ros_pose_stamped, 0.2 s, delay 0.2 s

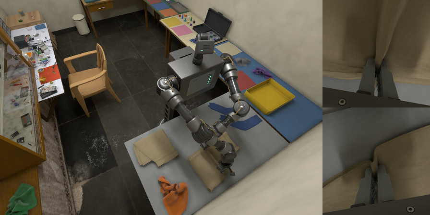R 659 -66 778, 26 0 -97, 1 -100 0, 7. L 449 -66 777, 9 0 -100, 2 -100 0, 6. Base. Camera 657 -618 2038, -49 28 -83, 49 87 1
right_pose: {position: {x: 0.6590, y: -0.0664, z: 0.7782}, orientation: {x: 0.991, y: 0.007, z: 0.132, w: 0.000}}
right_gripper: {position: 0.0065}
left_pose: {position: {x: 0.4489, y: -0.0665, z: 0.7770}, orientation: {x: 0.999, y: 0.008, z: 0.046, w: 0.000}}
left_gripper: {position: 0.0064}
base: {forward: 0.0000, left: 0.0000, turn_left: 0.000}

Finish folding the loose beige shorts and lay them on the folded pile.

right_pose: {position: {x: 0.6580, y: -0.0634, z: 0.8066}, orientation: {x: 0.991, y: 0.007, z: 0.130, w: 0.000}}
right_gripper: {position: 0.0046}
left_pose: {position: {x: 0.4490, y: -0.0639, z: 0.8071}, orientation: {x: 0.999, y: 0.007, z: 0.043, w: 0.000}}
left_gripper: {position: 0.0040}
